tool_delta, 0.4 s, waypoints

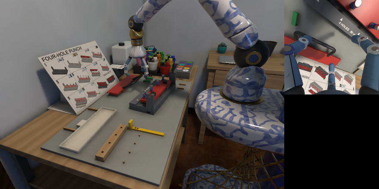R -28 326 909, 2 100 -1, -38 0 -92, 103, tips 0 -60 146, 52 30 147, -51 30 146. Base. Camera 453, -1 45 89, 100 3 0

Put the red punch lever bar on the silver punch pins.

R375466539500499441501t500500500i500500500m500500500 B500500500
